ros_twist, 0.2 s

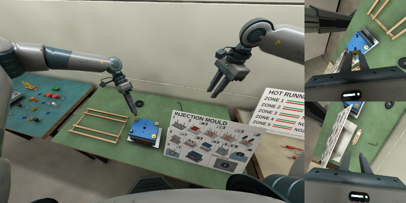R 480 -346 1192, 1 8 -100, 100 -1 1, 33. L 494 61 1076, -47 -29 -83, 72 42 -55, 23. Base. Camera 135 -9 1543, 67 -7 -74, -10 -100 0

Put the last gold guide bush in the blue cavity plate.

right_twist: {linear: {x: -0.018, y: -0.041, z: 0.012}, angular: {x: -0.14, y: 0.00, z: -0.01}}
right_gripper: {position: 0.033}
left_twist: {linear: {x: -0.091, y: 0.034, z: -0.046}, angular: {x: 0.24, y: -0.66, z: -1.05}}
left_gripper: {position: 0.000}
cmd_vel: {linear: {x: 0.000, y: 0.000}, angular: {z: 0.00}}
